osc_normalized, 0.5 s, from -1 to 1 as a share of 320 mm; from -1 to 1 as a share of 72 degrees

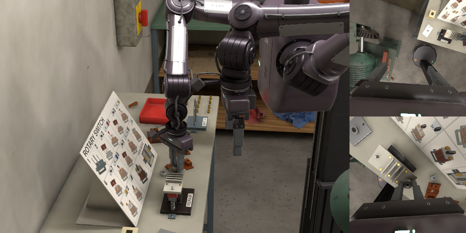R 400 -10 112, 0 0 -100, 60 -80 0, 24. L 285 387 446, 0 0 -100, 0 -100 0, 110. Base. Camera 467 1434 1068, -4 -88 -47, -100 5 -2

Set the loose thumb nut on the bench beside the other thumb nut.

[-0.001, 0.000, 0.005, -0.002, -0.001, 0.164, 1.00, 0.000, 0.000, 0.000, 0.000, 0.000, 0.000, -1.00, 0.000, 0.000, 0.000]
